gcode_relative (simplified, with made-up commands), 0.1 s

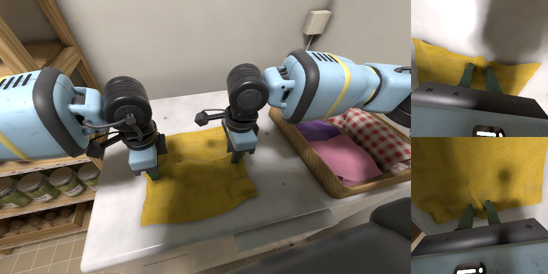R 455 -165 13, 0 0 -100, 100 -7 0, 27. L 463 46 13, -1 1 -100, 100 -4 -1, 27. Base. Camera 211 -21 391, 65 -18 -74, -26 -96 0

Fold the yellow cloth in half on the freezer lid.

T1 G91 G1 X0.7 Y-0.3 Z1.0 A0.1 B0.2 C0.0 S22.2
T2 G91 G1 X0.5 Y-0.2 Z0.1 A0.1 B-0.3 C0.0 S22.2
